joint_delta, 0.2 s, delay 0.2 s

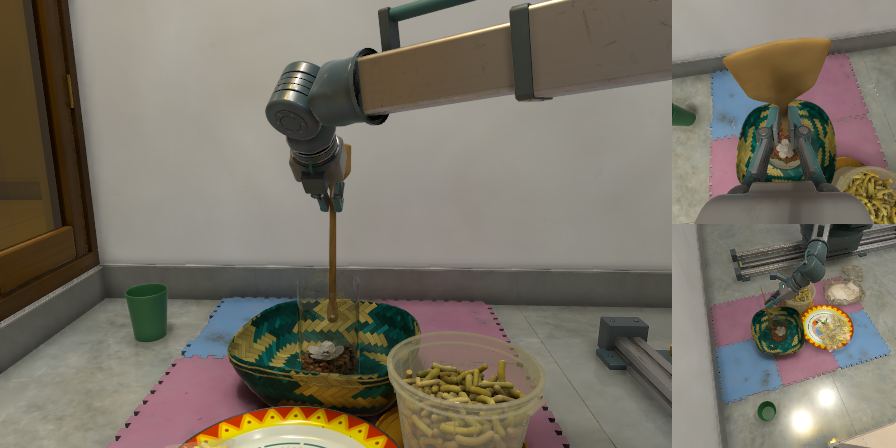R joints -59 82 145 145 -47 -68 -100, 596 615 300, 73 -10 -68, -14 -99 0, 10. Torso joints 65. Camera -208 555 450, 97 6 -23, 6 -100 -1

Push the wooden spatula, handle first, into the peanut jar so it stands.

R499456504504491530534490
